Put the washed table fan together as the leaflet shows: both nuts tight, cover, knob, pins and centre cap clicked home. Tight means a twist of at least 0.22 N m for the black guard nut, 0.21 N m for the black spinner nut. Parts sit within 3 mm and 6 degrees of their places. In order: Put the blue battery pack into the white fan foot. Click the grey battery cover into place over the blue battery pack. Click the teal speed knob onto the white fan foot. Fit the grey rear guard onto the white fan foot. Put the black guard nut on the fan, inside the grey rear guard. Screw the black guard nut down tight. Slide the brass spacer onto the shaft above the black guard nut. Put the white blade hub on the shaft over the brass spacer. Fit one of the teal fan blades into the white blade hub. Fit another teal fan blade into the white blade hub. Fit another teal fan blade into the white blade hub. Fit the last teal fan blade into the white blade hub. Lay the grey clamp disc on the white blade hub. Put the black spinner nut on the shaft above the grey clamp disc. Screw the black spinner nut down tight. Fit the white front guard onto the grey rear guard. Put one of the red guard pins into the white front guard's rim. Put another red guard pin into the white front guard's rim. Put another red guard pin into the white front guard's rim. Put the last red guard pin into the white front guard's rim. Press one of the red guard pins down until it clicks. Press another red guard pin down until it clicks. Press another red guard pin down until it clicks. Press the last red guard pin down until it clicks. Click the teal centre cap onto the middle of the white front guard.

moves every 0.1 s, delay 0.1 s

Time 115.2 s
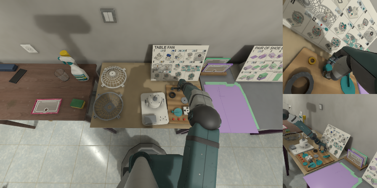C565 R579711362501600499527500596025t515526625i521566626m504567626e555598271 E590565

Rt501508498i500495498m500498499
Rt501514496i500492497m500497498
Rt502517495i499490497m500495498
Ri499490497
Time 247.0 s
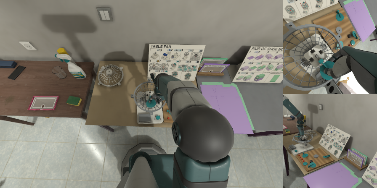C565 R517674317441579483579561505005t515535624i521556624m504554625e528555255 E590565

R501500501
R501500501
R500501501
hold
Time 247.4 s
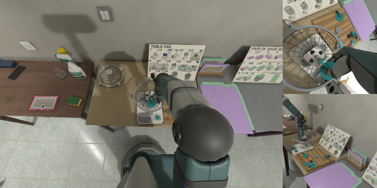C565 R518674317441579483579561504005t515535624i521556624m504554625e529555256 E590565

R499501500
hold
R500501499
R500502499502500500500
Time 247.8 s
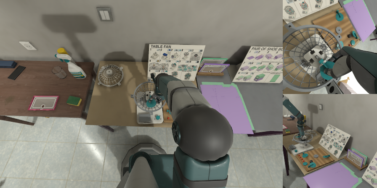C565 R518674317441579483579561504005t514535624i521556624m504554625e528555256 E590565

R500502499504500500500
R500502499505500500500
R500502499505500500500
R500503499505500500500
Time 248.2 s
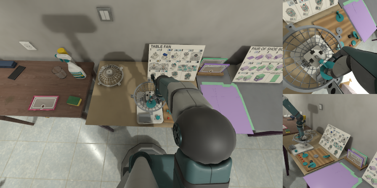C565 R518675317441579487579561507005t514535624i521556624m504554625e528554255 E590565

R500503499504500500500
R500502499
R500501499501500500500
R500500500
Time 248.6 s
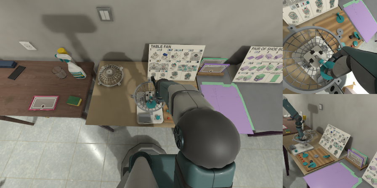C565 R518676317440580491579560511005t514535624i521556624m504554625e528552253 E590565

hold
hold
hold
Rt502509497i500497499m500494497
hold
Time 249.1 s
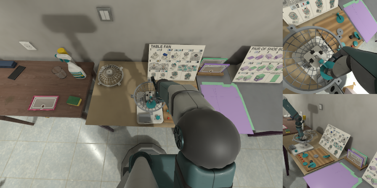C565 R518676317440580492579560511005t514535624i521556624m504554625e528552253 E590565

hold
hold
hold
R500503500499500500500
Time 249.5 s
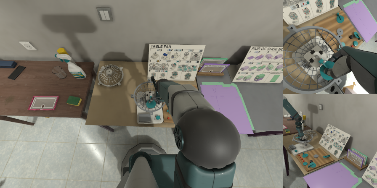C565 R518676317440580492579560511005t515535624i521556624m504553625e529552253 E590565

R500507500498500500500
R500508500498500500500
R500507500
R500504500
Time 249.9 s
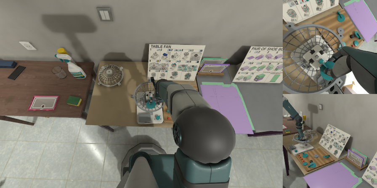C565 R518679317440580490579560510005t515535624i521556624m504553625e528554255 E590565

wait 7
Rt500507498i500498499m500495498
Rt500503499i500499499m500498499
Rt500499500i500501500m500501500
Rt500497500i500503500m500503500
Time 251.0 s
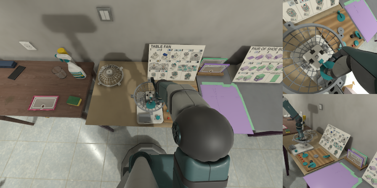C565 R518679317440580490579560510005t515535624i521556624m504553625e528555255 E590565

Rt500495500i500505501m500505500
Rt500487500i500514501m500513500
Rt500490500i500512501m500514500
Rm500512500
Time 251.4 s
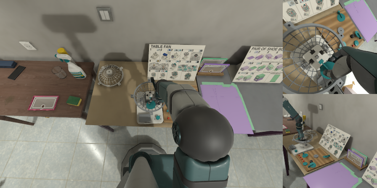C565 R518679317440580490579560510017t515529624i521562625m504559625e528555255 E590565

hold
hold
R501500500
R505500501499501500500
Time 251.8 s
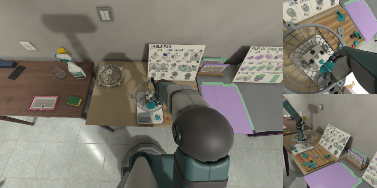C565 R518679317440580490579560510034t515522624i521571625m504571625e528555255 E590565

R510499502499503500500
R514495503500504500500
R516489502501503500500
R512481501500502500500
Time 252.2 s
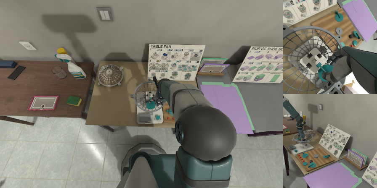C565 R521678318440580492579560507034t515522624i521571625m504571625e530555255 E590565

R506475499
R502477500500501500500
R501483500
R501491500
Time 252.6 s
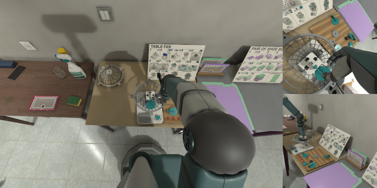C565 R525670318440580493580560505034t515522624i521571625m504571625e532550251 E590565

hold
hold
hold
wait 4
R503500500501496500500t500496500i500505500m500504500
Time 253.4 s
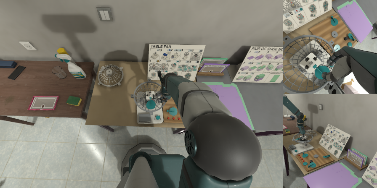C565 R525667318440580493580560505034t515522624i521571625m504571625e532549250 E590565

R508501501503492500500
R515502501506485500500
R522502501509478499500i500501500
R528502501511472497500
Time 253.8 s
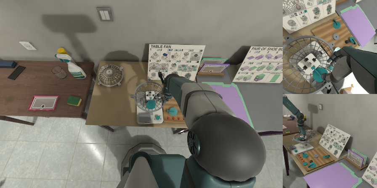C565 R528668318441580489578560517042t515518624i521575625m504575625e534549250 E590565

R531503500511468495500
R531504499511467492500
R531503498511467490500
R530503496511467489500
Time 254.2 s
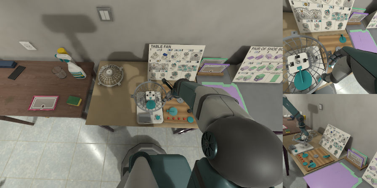C565 R541669318455587479565548559042t515518624i521575625m504575625e539548248 E590565

R529504495510468487500
R529512494509469485500
R526522494507471485500
R518540495505480489500
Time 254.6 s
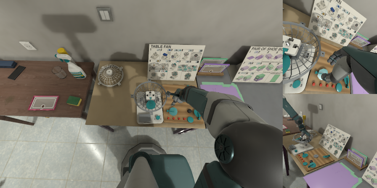C565 R555673317483596477536528589042t515518624i521575625m504575625e544547246 E590565

R510554497503490494500
R505556498501496497500
R502549499
R500535499
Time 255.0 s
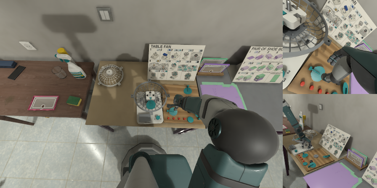C565 R560692315498598479520521596042t515518624i521575625m504575625e548558256 E590565

R499521499
R500509500
hold
hold
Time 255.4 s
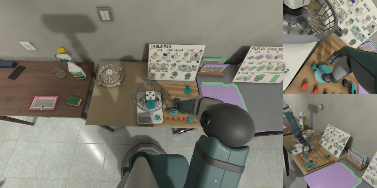C565 R560703315499598479520520596042t515518624i521575625m504575625e549566261 E590565

hold
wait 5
R500503500
R500507499
R500513499500501500500
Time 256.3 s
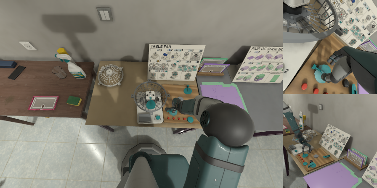C565 R560704315499598480520520596042t515518624i521575625m504575625e549566261 E590565

R500516500
R500514500
R500509499
R500504499
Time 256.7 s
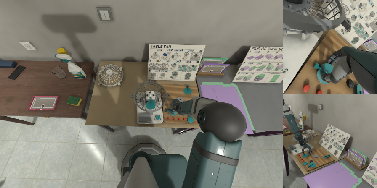C565 R560710315498598480521520596042t515518624i521575625m504575625e550571263 E590565

hold
hold
R500500500500500500500t500505500i500496500m500496500
hold
Ri500496500m500496500
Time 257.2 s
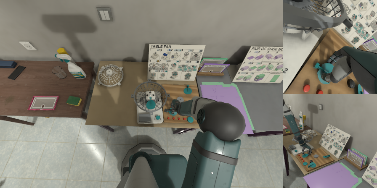C565 R560710315498598480521520596038t515520624i521573625m504573625e550572264 E590565

Rt500503500i500496500m500496500
Rt500503500i500496500m500496500
Ri500496500m500496500
Rt500503500i500496500m500496500
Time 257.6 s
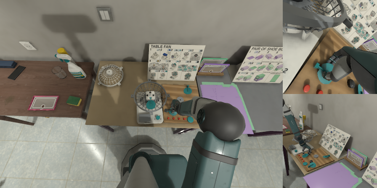C565 R560710315498598480521520596029t515524624i521568625m504568625e550572264 E590565

Rt500503500i500496500m500496500
Rt500503500i500496500m500496500
Rt500498500i500496500m500496500
Ri500495500m500496500
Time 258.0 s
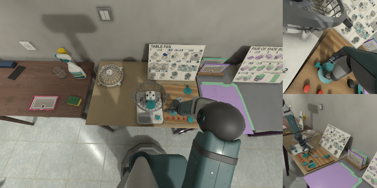C565 R560710315498598480521520596022t515526624i521564625m504564625e550572264 E590565

Ri500501500m500496500
Ri500502500m500496500
Rm500496500
Rm500496500
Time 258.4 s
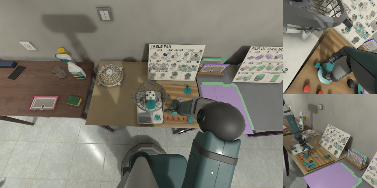C565 R560710315498598480521520596022t515524624i521564625m504559625e550572264 E590565

Rm500495500
Rm500495500
Rm500495500
Rt501504500i500498500m501500500
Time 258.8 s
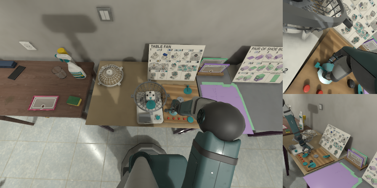C565 R560710315498598480521520596020t515524624i521564625m504554625e550572264 E590565

Rt501509499i500494499m501499499
Rt501514498i500492498m500498498
Rt501512497i500493498m500497498
Rt501510498i499493498m500495499
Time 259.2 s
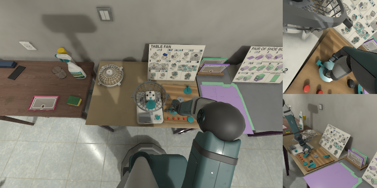C565 R560710315498598480521520596009t516531623i521559624m504552624e550572264 E590565

R500499500
R500498500m500496499
R500496500t501510498i500495499m500496499
R500494500t500511497m500495498
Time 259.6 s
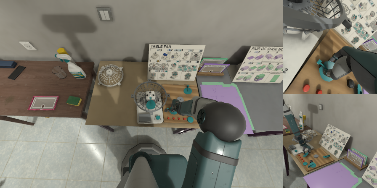C565 R560710315498598480521520596006t516532624i520556624m504550625e550571264 E590565

R500492500i500495499
R500489499
R500484500
R500483500
